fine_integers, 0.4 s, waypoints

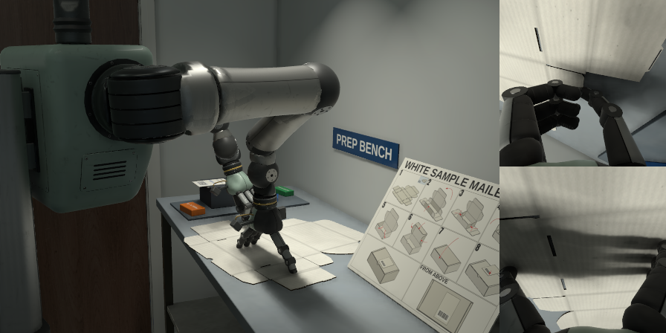R 516 7 878, 9 1 -100, 10 99 2, 126, tips 0 -103 124, 23 103 128, 0 103 128, -23 103 128. L 649 252 900, 15 -32 -94, 10 95 -31, 0, tips 0 3 147, 23 -11 109, 0 -11 108, -23 -11 109. Base. Camera -304 -949 1391, 61 77 -21, 78 -62 0
51627,654,87765,1577,30511,203,12610,0,-10306,12423,2303,10300,12786,0,10261,12827,-2303,10276,12849,64873,25210,89983,1172,29409,-4743,0,0,286,14677,2303,-1125,10857,0,-1149,10806,-2303,-1125,10858,0,0,0

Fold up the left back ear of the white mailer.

51454,123,86180,1569,30477,-413,12610,0,-9400,13126,2303,8690,13794,0,10002,12995,-2303,10268,12859,64833,24088,92761,1199,29422,-4822,0,0,-114,14477,2303,-1100,10867,0,-1135,10789,-2303,-1100,10867,0,5,0
